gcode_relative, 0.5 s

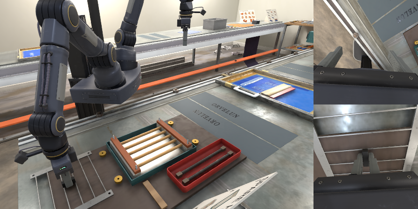R 81 -671 31, 0 0 -100, -66 75 0, 14. L 442 57 330, 0 0 -100, 0 -100 0, 110. Base. Camera 440 -1064 544, -13 87 -48, 99 13 -3

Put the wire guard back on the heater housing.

T1 G91 G1 X0.0 Y0.4 Z25.1 A0.0 B0.0 C0.0 S0.0
